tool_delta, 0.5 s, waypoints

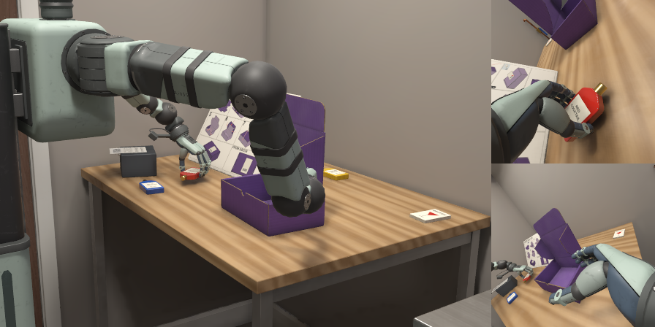R 85 374 1338, -60 18 78, 79 1 61, 75, tips 13 -4 104, 17 83 105, 3 83 105, -11 83 102. L -158 519 1898, 2 100 0, -92 2 40, 49, tips 13 -5 104, 18 -67 105, 3 -67 105, -11 -68 103. Base. Camera 1307, 0 25 97, 100 -1 0

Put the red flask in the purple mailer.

R500499500500500500501t500500500i500500500m500500500r500500500 L500499458500500500486t500483499i500508499m500503499r500502500 B500500500
